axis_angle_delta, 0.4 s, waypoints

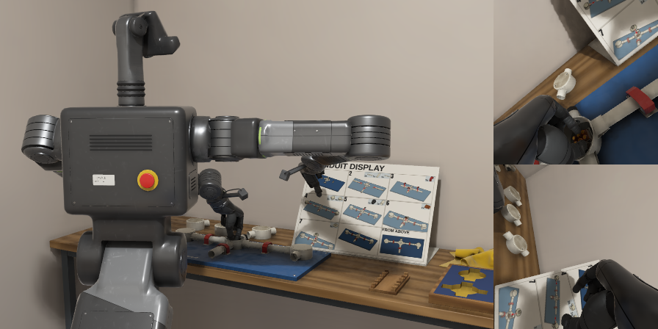R 411 -438 203, 50 -28 -82, 83 42 36, 22, tips 15 21 124, 16 72 125, 7 44 74, -10 40 66, -21 39 59. L 425 -189 38, 1 -1 -100, -92 40 -2, 3, tips 16 -35 124, 16 -61 125, 7 -45 62, -10 -43 56, -22 -42 51. Base. Camera -1348 -410 540, 98 10 -15, 10 -100 -1

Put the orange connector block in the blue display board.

right position: 0.3 -0.1 -0.4; rotation: -0.31 0.92 0.25 1.0; gripper: 2.2; thumb: 0.0 0.0 0.0; index: 0.0 0.0 0.0; middle: -0.1 0.0 -0.1; ring: 0.0 0.0 0.0; little: 0.0 0.0 0.0
left position: 0.0 0.0 0.0; rotation: -0.24 -0.06 0.97 0.1; gripper: 0.5; thumb: 0.0 0.2 0.0; index: 0.0 -0.2 0.0; middle: 0.0 0.0 0.0; ring: 0.0 0.1 0.0; little: 0.0 0.0 0.0
base: 0.0 0.0 0.0
